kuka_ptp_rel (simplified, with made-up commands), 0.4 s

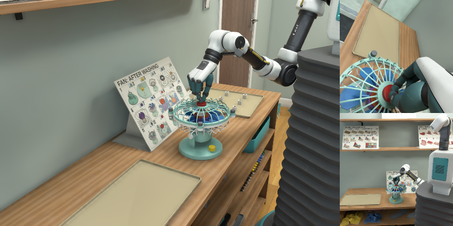R joints 14 3 112 10 -88 -8, 486 -221 208, 2 0 -100, 98 20 2, 0, tips 16 40 122, 17 52 123, 6 44 65, -10 41 57, -21 41 52. Torso joints 455. Base. Camera 1081 652 627, -43 -81 -41, -88 48 -2

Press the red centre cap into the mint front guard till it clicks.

PTP_REL {A1 2.82, A2 -0.01, A3 3.70, A4 0.01, A5 -6.32, A6 0.95}
SET_thumb({thumb_x -0.1, thumb_y -5.8, thumb_z 1.7})
SET_index({index_x -0.5, index_y 6.5, index_z 1.7})
SET_middle({middle_x 0.1, middle_y -0.6, middle_z 6.0})
SET_ring({ring_x -0.4, ring_y -0.8, ring_z 6.0})
SET_little({little_x -0.1, little_y -0.8, little_z 4.0})
